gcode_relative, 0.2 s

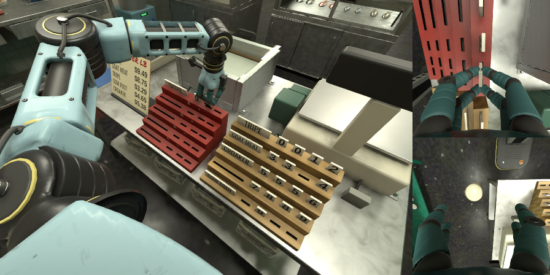R 376 -425 340, 0 0 -100, 0 100 0, 112, tips 19 -66 131, 19 66 131, -19 66 131, -19 -66 131. L 527 366 185, 9 13 -99, 100 0 9, 0, tips 19 7 131, 19 -9 131, -19 -5 130, -19 5 130. Base. Head 39 50. Camera 113 49 600, 50 40 -77, 63 -78 0

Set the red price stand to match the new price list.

T2 G91 G1 X0.0 Y0.0 Z0.0 A0.0 B0.0 C0.0 S0.0
